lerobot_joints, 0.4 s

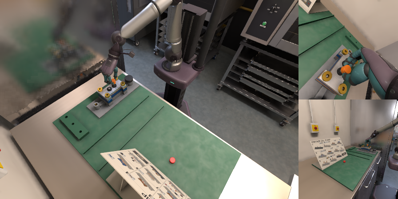R joints 52 8 29 111 30 34 -55, 488 -119 141, 1 -1 -100, 99 17 1, 17, tips 14 26 124, 24 58 125, 7 58 125, -10 43 56, -22 41 51. Torso joints 595. Base. Camera 849 449 817, -47 -38 -79, -65 76 2
{"j1.pos": 52.5, "j2.pos": 7.5, "j3.pos": 29.0, "j4.pos": 110.7, "j5.pos": 29.8, "j6.pos": 34.2, "j7.pos": -55.3, "grip.pos": 18, "thumb_x.pos": 14.4, "thumb_y.pos": 26.2, "thumb_z.pos": 123.9, "index_x.pos": 24.2, "index_y.pos": 58.3, "index_z.pos": 124.7, "middle_x.pos": 6.8, "middle_y.pos": 57.7, "middle_z.pos": 124.9, "ring_x.pos": -10.0, "ring_y.pos": 43.3, "ring_z.pos": 55.8, "little_x.pos": -21.7, "little_y.pos": 41.5, "little_z.pos": 50.8, "t1.pos": 594.7, "forward.pos": 0.0, "left.pos": 0.0, "turn_left.pos": 0.0}

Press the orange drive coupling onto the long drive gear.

{"j1.pos": 52.5, "j2.pos": 7.0, "j3.pos": 28.7, "j4.pos": 110.3, "j5.pos": 29.4, "j6.pos": 35.5, "j7.pos": -54.7, "grip.pos": 2, "thumb_x.pos": 16.5, "thumb_y.pos": 50.0, "thumb_z.pos": 116.3, "index_x.pos": 21.9, "index_y.pos": 47.9, "index_z.pos": 121.0, "middle_x.pos": 5.7, "middle_y.pos": 45.3, "middle_z.pos": 119.7, "ring_x.pos": -10.1, "ring_y.pos": 43.5, "ring_z.pos": 55.4, "little_x.pos": -21.2, "little_y.pos": 41.5, "little_z.pos": 50.9, "t1.pos": 594.1, "forward.pos": -0.1, "left.pos": 0.1, "turn_left.pos": 0.0}
